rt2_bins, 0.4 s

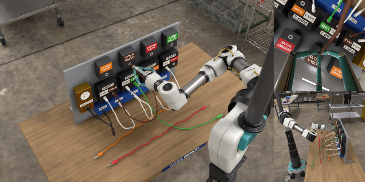R 656 -165 327, 95 -21 -25, 22 98 0, 7, tips 0 -14 198, 7 4 197, -7 2 198. Base. Camera -214 737 1492, 47 -50 -73, -73 -68 -1

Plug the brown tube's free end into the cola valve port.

0 128 128 128 128 128 128 243 128 130 129 129 130 131 123 132 130 128 128 128
